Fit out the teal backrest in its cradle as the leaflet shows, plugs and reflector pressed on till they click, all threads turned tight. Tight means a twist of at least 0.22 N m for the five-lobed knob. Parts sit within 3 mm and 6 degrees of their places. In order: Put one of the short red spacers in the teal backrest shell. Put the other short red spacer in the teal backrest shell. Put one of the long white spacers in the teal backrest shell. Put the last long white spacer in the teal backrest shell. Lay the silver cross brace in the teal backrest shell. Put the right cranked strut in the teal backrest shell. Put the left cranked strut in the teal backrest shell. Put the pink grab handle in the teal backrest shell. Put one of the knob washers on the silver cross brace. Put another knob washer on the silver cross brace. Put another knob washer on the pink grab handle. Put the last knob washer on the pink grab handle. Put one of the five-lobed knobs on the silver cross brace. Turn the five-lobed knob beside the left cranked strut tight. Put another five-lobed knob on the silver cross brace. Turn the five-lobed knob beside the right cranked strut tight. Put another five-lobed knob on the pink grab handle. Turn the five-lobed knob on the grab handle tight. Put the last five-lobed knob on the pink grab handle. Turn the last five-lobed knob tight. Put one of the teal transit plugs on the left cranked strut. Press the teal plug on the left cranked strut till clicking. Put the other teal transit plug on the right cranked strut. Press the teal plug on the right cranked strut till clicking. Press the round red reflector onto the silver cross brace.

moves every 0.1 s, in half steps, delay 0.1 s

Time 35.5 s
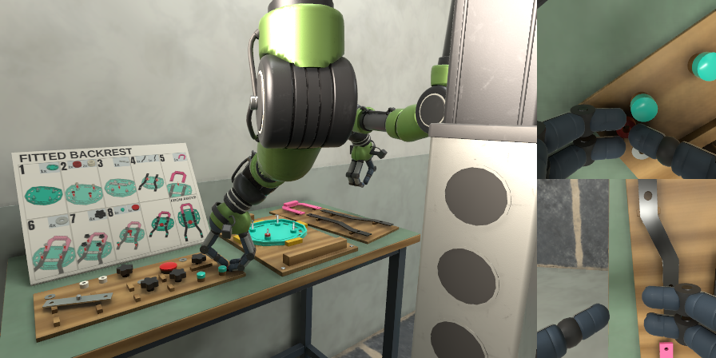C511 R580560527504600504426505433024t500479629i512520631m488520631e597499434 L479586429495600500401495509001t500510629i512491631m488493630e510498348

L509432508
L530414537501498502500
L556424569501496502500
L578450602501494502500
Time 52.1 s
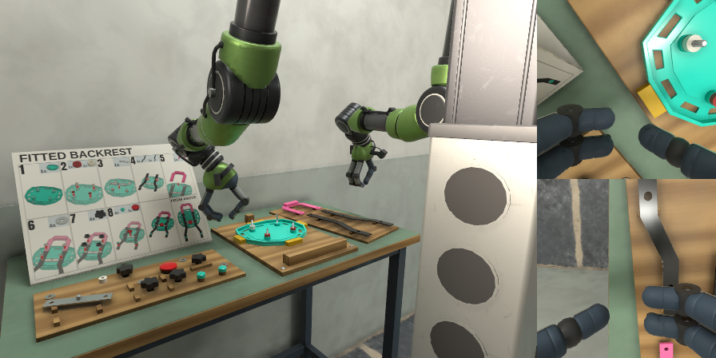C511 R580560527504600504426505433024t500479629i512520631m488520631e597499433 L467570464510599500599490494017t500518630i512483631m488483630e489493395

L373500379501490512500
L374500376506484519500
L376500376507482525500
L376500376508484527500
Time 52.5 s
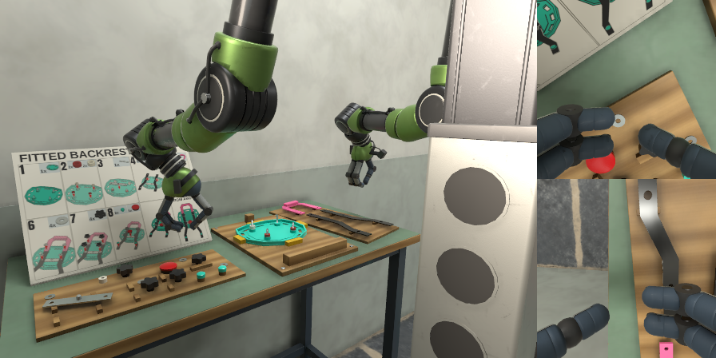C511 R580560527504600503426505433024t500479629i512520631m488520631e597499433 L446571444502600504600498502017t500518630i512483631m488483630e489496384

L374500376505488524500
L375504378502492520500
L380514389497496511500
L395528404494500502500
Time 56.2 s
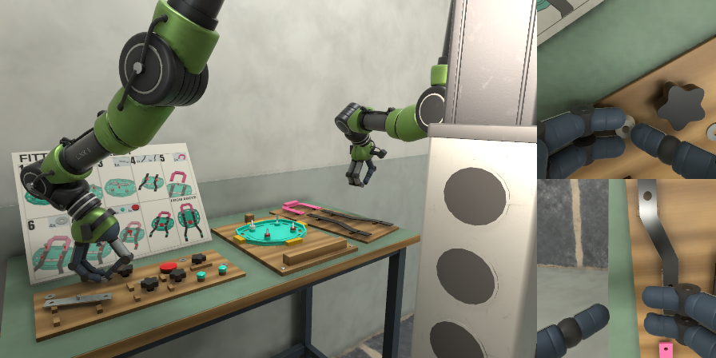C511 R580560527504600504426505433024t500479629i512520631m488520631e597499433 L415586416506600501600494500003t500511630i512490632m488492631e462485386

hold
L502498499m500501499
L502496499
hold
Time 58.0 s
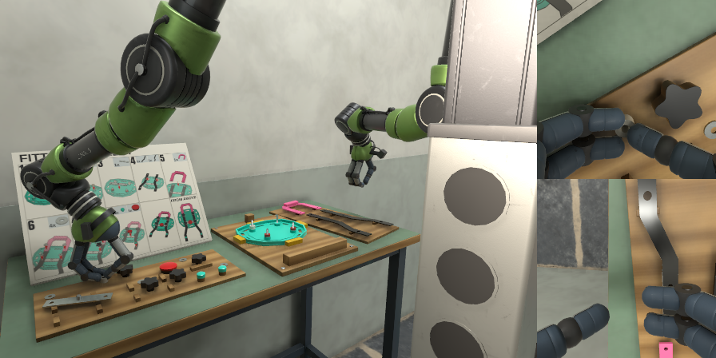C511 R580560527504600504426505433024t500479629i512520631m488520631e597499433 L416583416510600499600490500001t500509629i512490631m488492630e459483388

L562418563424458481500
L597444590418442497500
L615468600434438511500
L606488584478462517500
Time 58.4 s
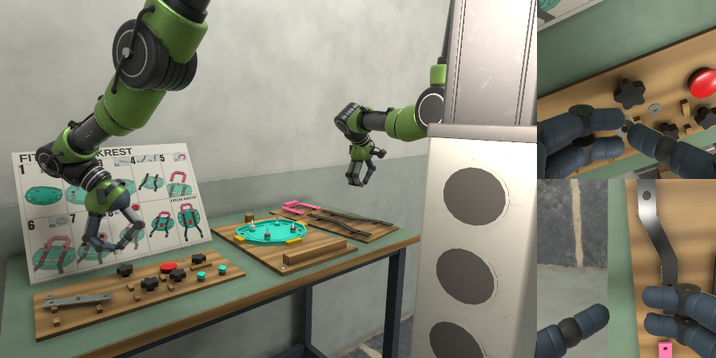C511 R579560527504600504426506433024t500479629i512520631m488520631e597499433 L428570428525590463594488533001t500509629i512490631m488492630e460479400

L581494558518494520500
L561496536547520520500
L555496532564536521500
L561498538571544523500
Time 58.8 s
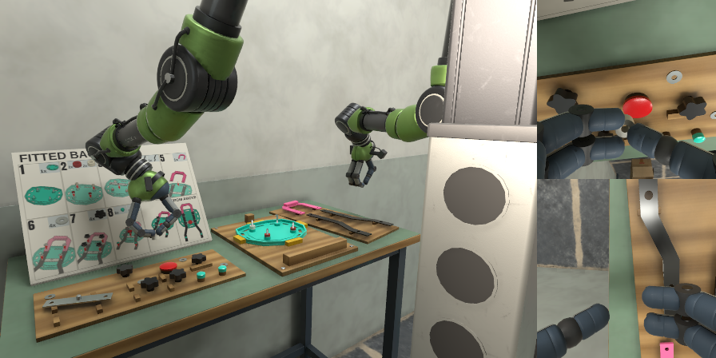C511 R580560527504600504426505433024t500479629i512520631m488520631e597499433 L439570437515595475594493532001t500509629i512490631m488492630e479492391

L581500562554536515500
L602500585530520502500
L616498604509504495500
L623500608502496493500
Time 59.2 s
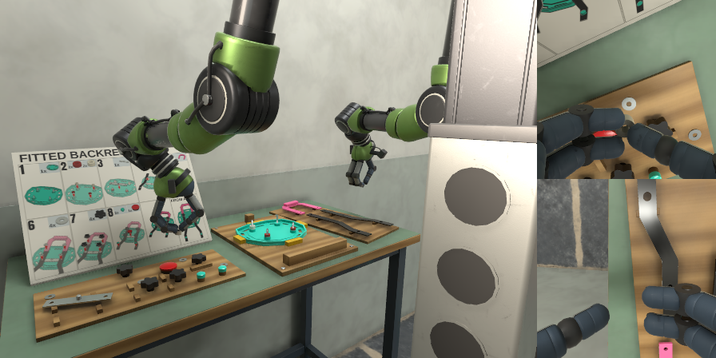C511 R580560527504600504426506433024t500479629i512520631m488520631e597499434 L453570449506600501599494512001t500509629i512490631m488492630e490496386

L625500607501492496500
L627500607501490496500
L627498607501488496500
L627498607501488496500
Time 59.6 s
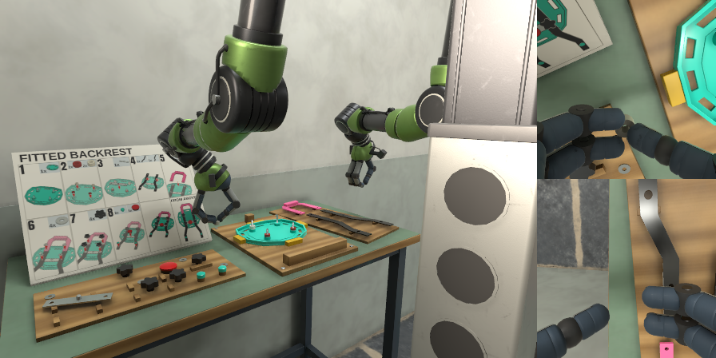C511 R580560527504600504426505433024t500479629i512520631m488520631e597499433 L473570467508600501598492516001t500509629i512490631m488492630e494495392

L625498607501488498500
L625500607501488498500
L620498603501490498500
L609500595503490497500
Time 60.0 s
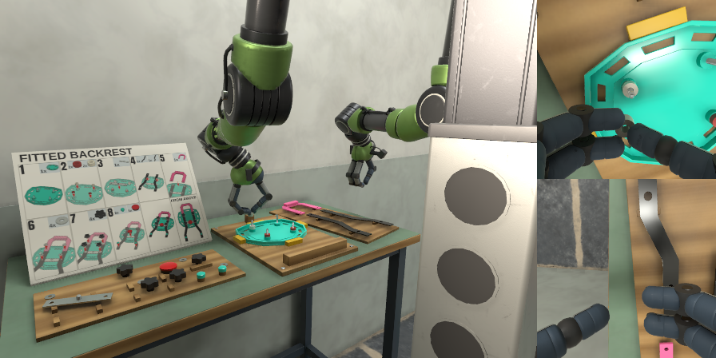C511 R580560527504600504426505433024t500479629i512520631m488520631e597499433 L494570486509600502597491522001t500509629i512490631m488492630e497492403

L586508573501492498500
L558520548501494498500
L530520525
hold
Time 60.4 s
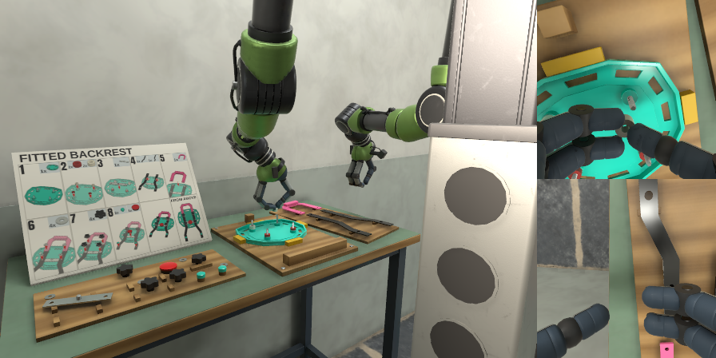C511 R580560528504600503426505433024t500479629i512520631m488520631e597499433 L508572498510599502596489526001t500509629i512490631m488492630e500487413

hold
Lt500497498m500500501
hold
hold
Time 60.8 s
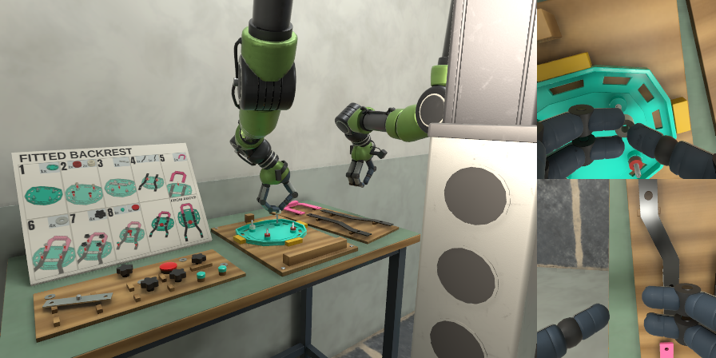C511 R580560527504600504426505433024t500479629i512520631m488520631e597499433 L509573499511599503596489526001t500509629i512490631m488492631e500487413

hold
hold
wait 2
L497500497
L495502497
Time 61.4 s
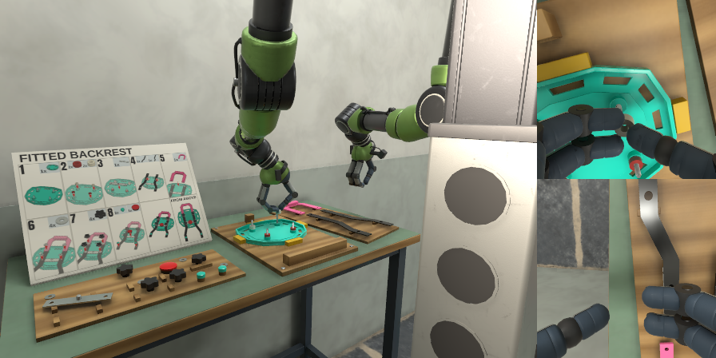C511 R580560527504600503426505433024t500479629i512520631m488520631e597499433 L509573499511599503596489526001t500509629i512490631m488491631e500487413

L494504495
L497506497
L499508496t500498499i500502499m500501499
L499510498
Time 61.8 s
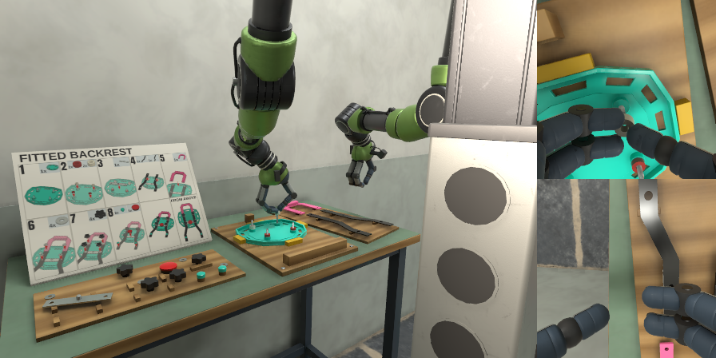C511 R580560527504600504426505433024t500479629i512520631m488520631e597499433 L508574498511599503596489526001t500509629i512490631m488491631e499486414

L499512498
L499512498
L501512496
L501510498
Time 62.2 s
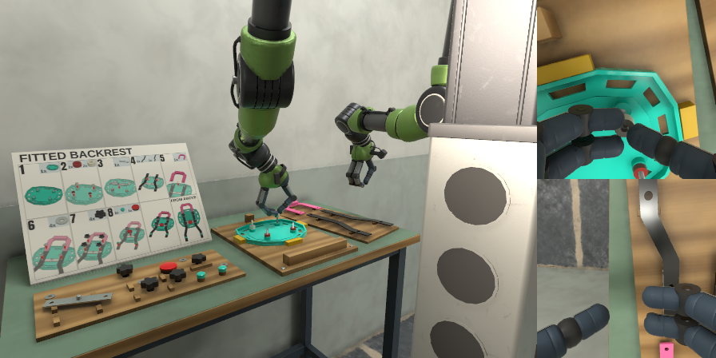C511 R580560527504600504426505433024t500479629i512520631m488520631e597499433 L508576499511599503596489526001t500509629i512490631m488491631e499485416

L501510496
L499510498
L499512496
L499512498
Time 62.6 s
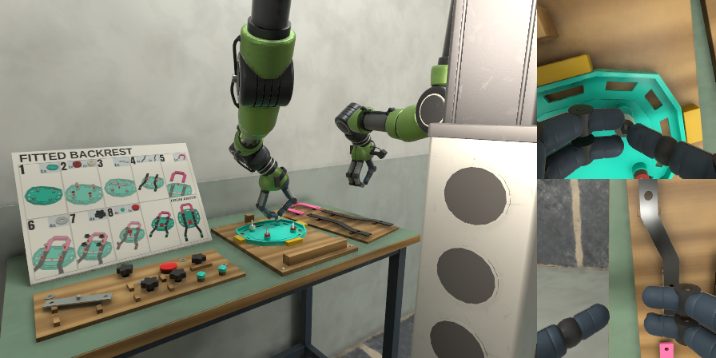C511 R580560527504600504426505433024t500479629i512520631m488520631e597499433 L509578499511599503596489526001t500509629i512490631m488491631e499484417

L499514496
L499514496
L499510496
L499506496
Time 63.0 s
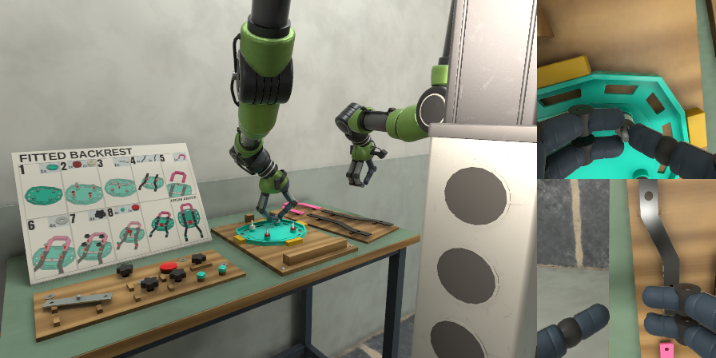C511 R580560527504600503426505433024t500479629i512520631m488520631e597499433 L509581499511599503596489526001t500509629i512490631m488491631e499483419

hold
L499498496
hold
hold
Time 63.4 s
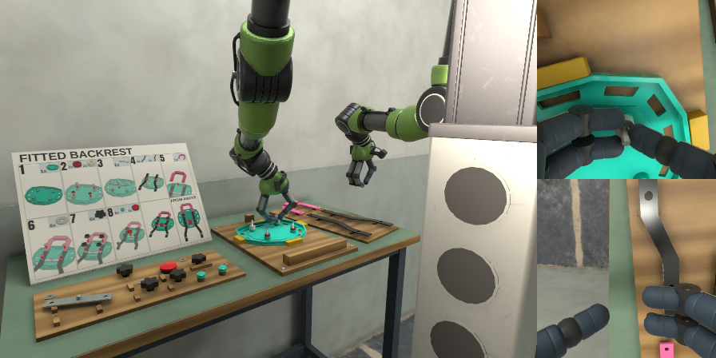C511 R580560527504600504426505433024t500479629i512520631m488520631e597499433 L509581499511599503596489526001t500509629i512490631m488492631e499483419

hold
hold
hold
Lt500498499m500501499
Lt500499500i500501500
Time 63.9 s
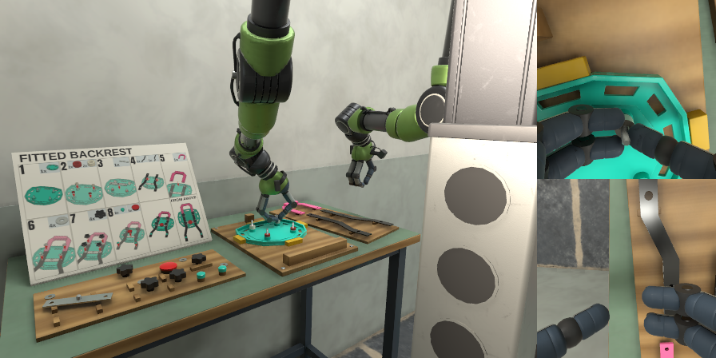C511 R580560527504600503426505433024t500479629i512520631m488520631e597499433 L509581499511599503596489526001t500509629i512490631m488492630e499483419

Lt500501500i500499500m500499500
Lt500502500i500498500m500498500
Lt500503500i500496500m500496501
Lt500504500i500495500m500495500
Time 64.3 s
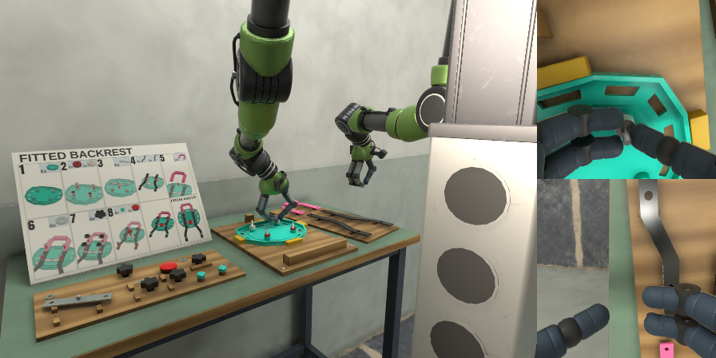C511 R580560527504600503426505433024t500479629i512520631m488520631e597499433 L508581499511599503596489526005t500511629i512488631m488490631e499483419

Lt500506500i500495500m500494500
Lm500495500
hold
hold
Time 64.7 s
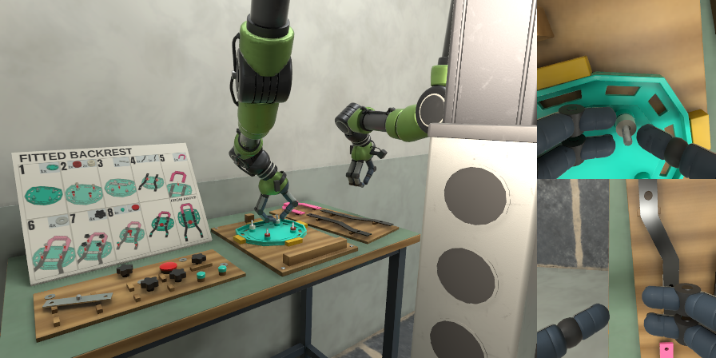C511 R580560527504600504426505433024t500479629i512520631m488520631e597499433 L508581499511599503596489526016t500517629i512483631m488484631e498483419

L499496496t500503500i500498499m500497500
L496470493500502500500t500509500i500492499m500491500
L487440485500506500500
L460432455500518500500i500494500
L426448419501534502500
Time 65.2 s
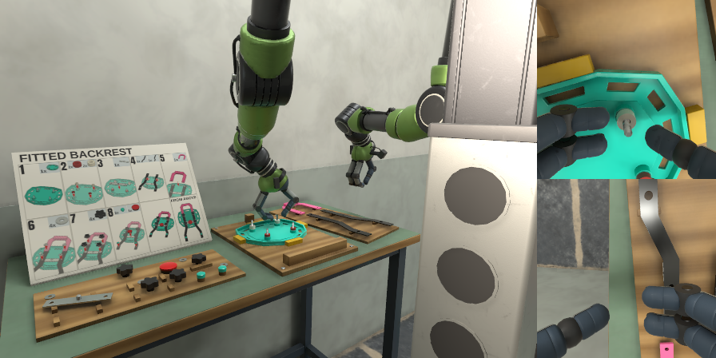C511 R580560528504600503426505433024t500479629i512520631m488520631e597499433 L507575498511599503596489524031t500525629i512477630m488476631e499487412

L399474388501546502500
L387490377499552502500
L384498373498554501500
L384498373499556502500
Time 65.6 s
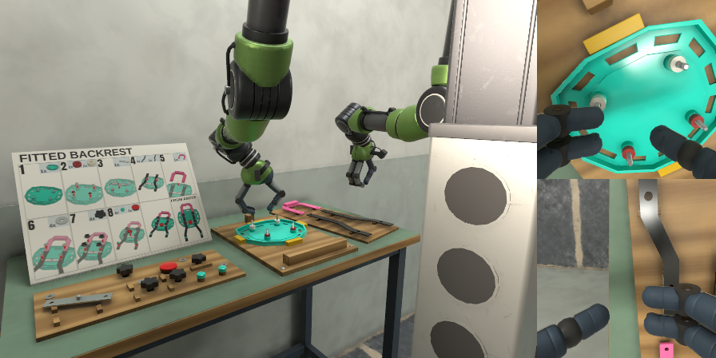C511 R580560527504600504426505433024t500479629i512520631m488520631e597499433 L491571480510600501600490499034t500526629i512475630m488475631e495492401

L383498372506548513500
L387500370516540525500
L389500368523538537500
L389500368527542542500
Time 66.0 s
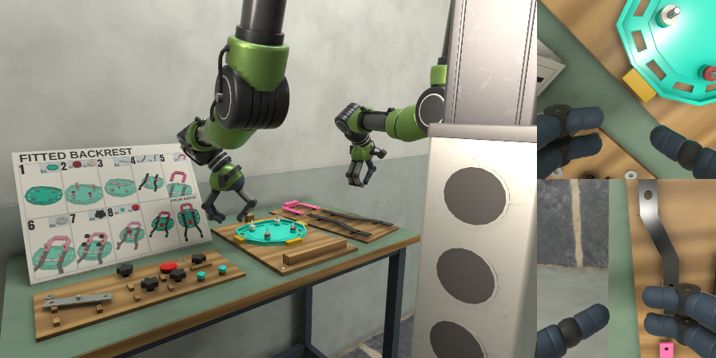C511 R580560528504600503426505433024t500479629i512520631m488520631e597499433 L472571460502600504596499473034t500526629i512475630m488475631e496497386

L389500368521552542500
L387500370511562538500
L386500373499572534500
L384500373491576526500
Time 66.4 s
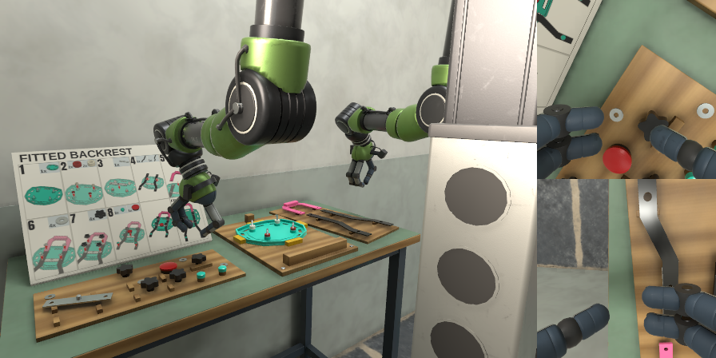C511 R580560527504600504426505433024t500479629i512520631m488520631e597499434 L453570438483597519581524447034t500526629i512475630m488475631e503499371

L384500373479576514500
L382500374472572504500
L383500376465566494500
L383500376462556484500
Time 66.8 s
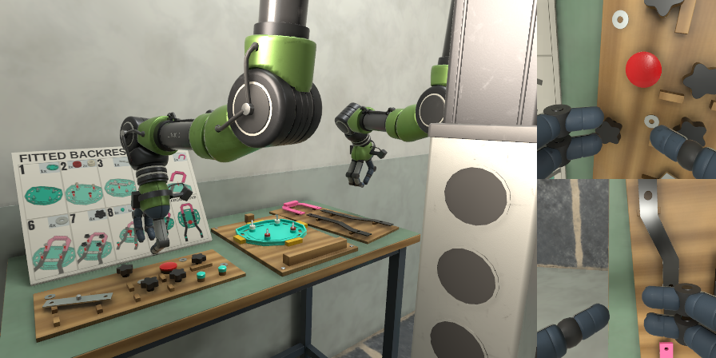C511 R580560527504600504426505433024t500479629i512520631m488520631e597499434 L431571415485598515546520413034t500526629i512475630m488475631e500499372

L387504383462544478500
L395512391466534475500
L422528419474522481500
L453542447485514490500
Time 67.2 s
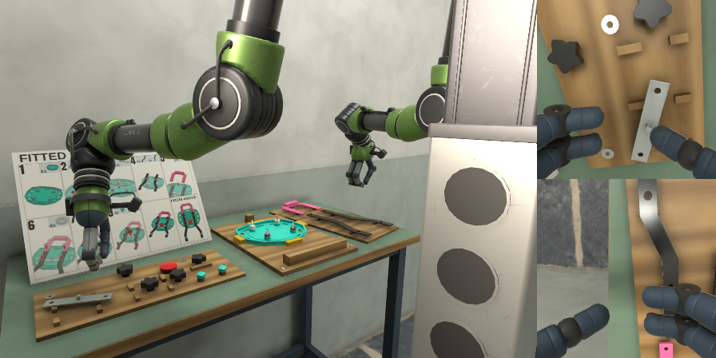C511 R579560527504600504426505433024t500479629i512520631m488520631e597499434 L413573397500600498527498404034t500526629i512475630m488475631e484496378

L482538474
hold
hold
L502500499
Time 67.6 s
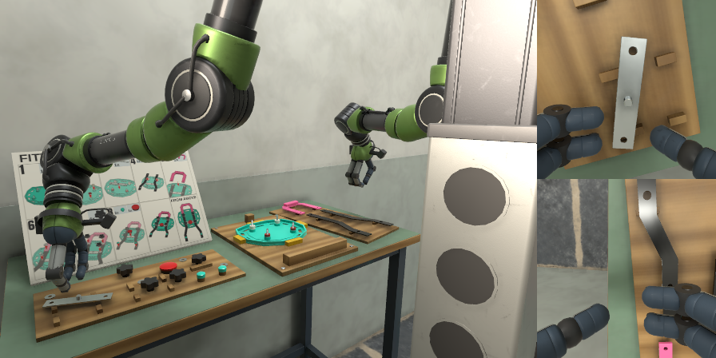C511 R579560527504600504426505433024t500479629i512520631m488520631e597499433 L411578394501600495524495403034t500526629i512475630m488475631e480495379

hold
hold
hold
L510514499t500498500i500502500m500503500
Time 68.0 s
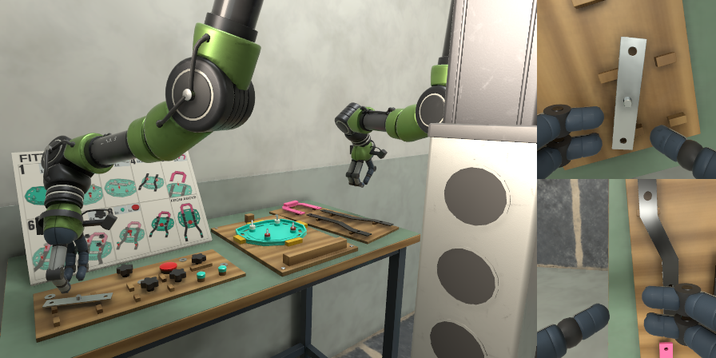C511 R580560527504600504426505433024t500479629i512520631m488520631e597499434 L411578394501600495524495403034t500526629i512475630m488475631e480495379

L517528501t500495500i500505500m500505500
L519540501m500505500
L510538499t500499500i500501500m500501500
L504528499t500496499i500503499m500503499
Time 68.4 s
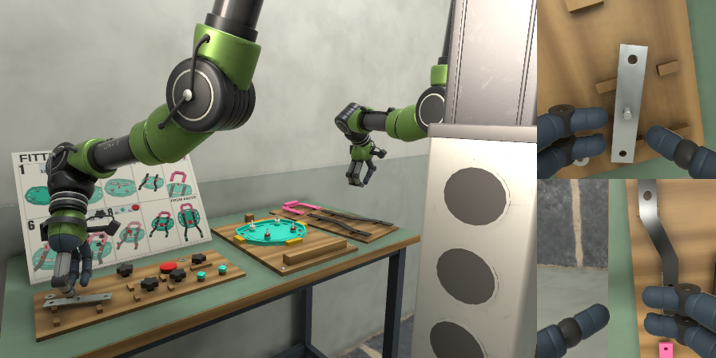C511 R580560527504600504426505433024t500479629i512520631m488520631e597499434 L413582394501600495524495403026t500522629i512479630m488479631e480494380

Lt500499500i500501500m500501500
Lt500496499i500503499m500503499
Lt500497501i500503501m500504501
Lt500496501i500504501m500505501
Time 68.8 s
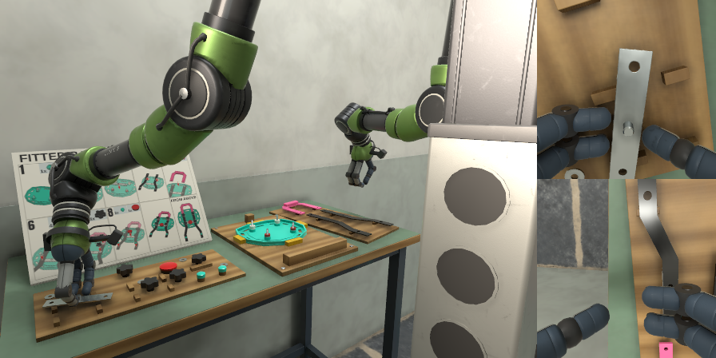C511 R579560527504600504426505433024t500479629i512520631m488520631e597499434 L413585394501600495524495403021t500519629i512481630m488481630e479494380

Lt500496501i500504501m500505501
Lt500495500i500505500m500506499
Lt500501500i500506500m500500499
Lt500498498i500502498m500502498
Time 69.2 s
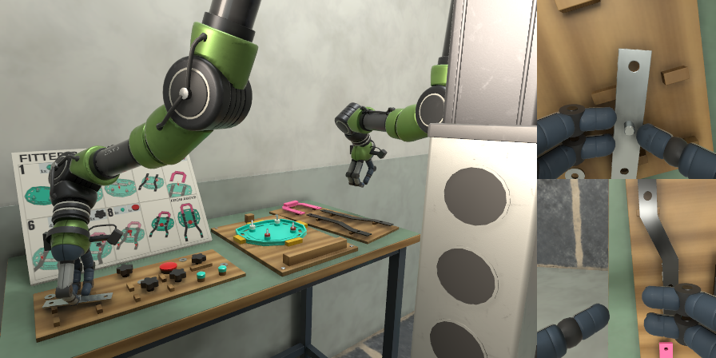C511 R580560527504600504426505433024t500479629i512520631m488520631e597499434 L413585394501600495524495403012t500515630i512485631m488486631e479494380

Lt500497497i500501498m500503498
L501496498t500496498
L502492499t500496498i500501499m500503499
Lt500495498i500502499m500504499
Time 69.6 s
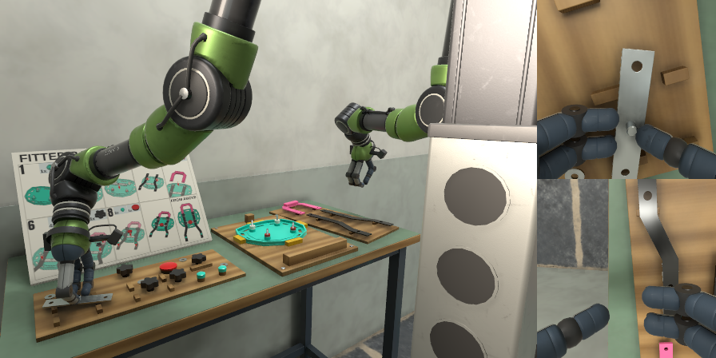C511 R579560527504600504426505433024t500479629i512520631m488520631e597499434 L413585394501600495524495403012t500515629i512486630m488486630e480494380

Li500503499
Lt500495498m500505498
Lt500494497i500504499
hold
